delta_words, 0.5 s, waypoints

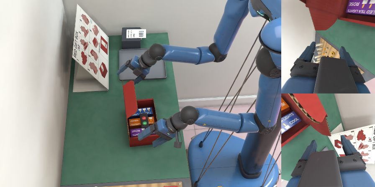R -101 1342 1210, -65 76 2, -74 -63 22, 82. L -3 1349 851, -74 67 -9, 66 75 7, 82. Base. Camera 1529, -2 77 64, 100 3 0

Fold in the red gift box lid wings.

R left 63 up 6 away 4 tipaway 9 ccw 18 tipleft 8 L left 97 up 15 near 1 tipnear 1 cw 1 B500500500
